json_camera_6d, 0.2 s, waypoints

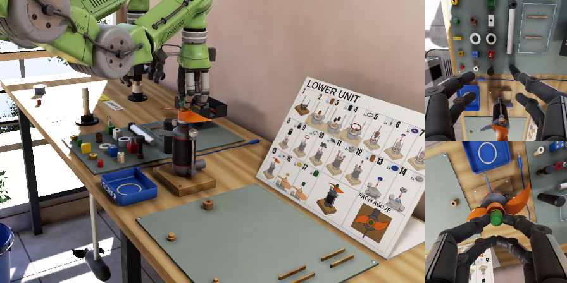R -50 -96 1142, -4 92 39, -31 -39 87, 12, tips 19 -13 144, 18 15 145, -18 5 141, -18 -5 141. L -200 -174 1275, -3 92 38, 84 -18 52, 65, tips 19 41 146, 18 -41 147, -18 -41 147, -18 41 147. Base. Camera 555, 4 -92 -38
{"right": {"position": [-0.050, -0.096, 1.142], "rotation": [-0.948, 0.088, -0.305, -0.315, -0.386, 0.867], "gripper": 0.012, "thumb": [0.019, -0.013, 0.144], "index": [0.018, 0.015, 0.145], "middle": [-0.018, 0.005, 0.141], "ring": [-0.018, -0.005, 0.141]}, "left": {"position": [-0.200, -0.174, 1.275], "rotation": [-0.549, -0.334, 0.766, 0.835, -0.185, 0.518], "gripper": 0.065, "thumb": [0.019, 0.041, 0.146], "index": [0.018, -0.041, 0.147], "middle": [-0.018, -0.041, 0.147], "ring": [-0.018, 0.041, 0.147]}, "base": [0.000, 0.000, 0.000]}

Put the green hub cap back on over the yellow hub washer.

{"right": {"position": [-0.051, -0.075, 1.146], "rotation": [-0.948, 0.087, -0.305, -0.315, -0.374, 0.872], "gripper": 0.000, "thumb": [0.019, 0.018, 0.125], "index": [0.017, -0.031, 0.113], "middle": [-0.018, -0.029, 0.116], "ring": [-0.018, 0.029, 0.116]}, "left": {"position": [-0.199, -0.174, 1.277], "rotation": [-0.549, -0.335, 0.766, 0.835, -0.183, 0.519], "gripper": 0.065, "thumb": [0.019, 0.041, 0.146], "index": [0.018, -0.041, 0.147], "middle": [-0.018, -0.042, 0.147], "ring": [-0.018, 0.041, 0.147]}, "base": [0.000, 0.000, 0.000]}
